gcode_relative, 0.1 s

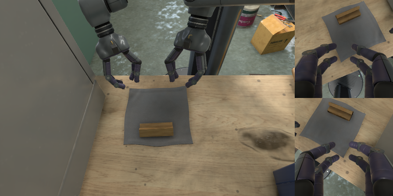R 550 88 91, 11 48 -87, 97 -23 0, 37, tips 22 -33 175, 22 24 174, -22 24 174, -22 -24 174. L 394 227 89, 47 19 -86, 39 -92 1, 41, tips 22 30 176, 22 -30 176, -22 -29 176, -22 29 176. Camera 699 478 582, -27 -47 -84, -76 64 -11

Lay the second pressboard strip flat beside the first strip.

T1 G91 G1 X0.1 Y0.9 Z-0.6 A0.0 B-0.2 C-0.2 S30.5
T1 M100 (thumb) 0.0 1.2 0.0
T1 M100 (index) 0.0 1.2 0.8
T1 M100 (middle) 0.0 1.2 0.8
T1 M100 (ring) 0.0 -1.2 0.8
T2 G91 G1 X-0.7 Y0.0 Z0.4 A0.0 B0.0 C0.0 S42.3
